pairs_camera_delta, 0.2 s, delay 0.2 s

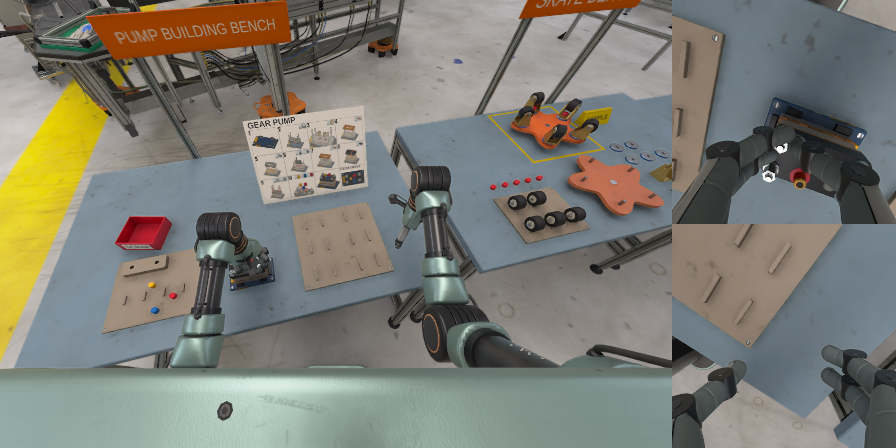R 213 32 767, 0 55 83, 58 -68 45, 69, tips 0 -44 146, 12 43 147, -12 43 146. L -233 127 750, 9 51 86, -86 47 -19, 0, tips 0 11 145, 12 1 142, -12 -12 147. Base. Head 0 56. Camera 777, 0 -55 -83

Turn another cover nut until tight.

R: position x=+0 y=+0 z=+0 thumb thumb_x=+0 thumb_y=+0 thumb_z=+0 index index_x=+0 index_y=+0 index_z=+0 middle middle_x=+0 middle_y=+0 middle_z=+0 | L: position x=+1 y=+1 z=+0 rotation rx=-0.1 ry=+0.0 rz=-0.1 grip=+16 thumb thumb_x=+0 thumb_y=+6 thumb_z=+0 index index_x=+0 index_y=-16 index_z=+3 middle middle_x=+0 middle_y=-5 middle_z=+0 | base forward=+0 left=+0 turn_left=+0.0 | head pan=+0.2 tilt=+0.0
